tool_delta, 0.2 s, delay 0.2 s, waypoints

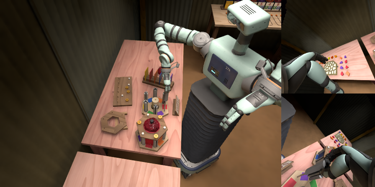R 141 857 773, -1 100 -1, -5 -1 -100, 22, tips 13 21 104, 20 56 105, 6 55 106. L 270 458 287, 0 100 0, 90 0 44, 81, tips 13 10 103, 18 -89 104, 3 -90 105. Base. Camera 1987, -3 76 66, 100 3 0

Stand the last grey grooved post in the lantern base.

R500500503500500500485t501518495i499493498m499490497 L500500500500500500500 B500500501
